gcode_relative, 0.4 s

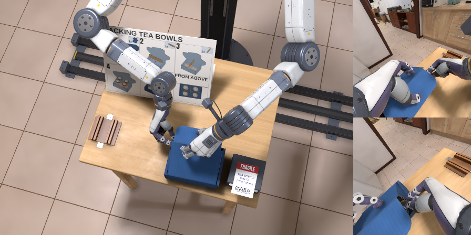R 623 -119 109, 49 60 -64, 47 -79 -38, 3, tips 16 35 126, 24 54 127, 6 52 124, -10 42 57, -22 42 52. L 631 -42 173, -26 -37 -89, -85 53 2, 59, tips 15 -10 124, 24 -84 125, 7 -84 125, -10 -40 66, -21 -39 60. Base. Camera 1000 18 1478, -32 -9 -94, -12 99 -5

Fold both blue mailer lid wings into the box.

T1 G91 G1 X0.0 Y0.0 Z0.0 A0.0 B0.0 C0.0 S0.0
T1 M100 (thumb) -1.1 0.6 0.2
T1 M100 (index) 0.1 1.1 0.5
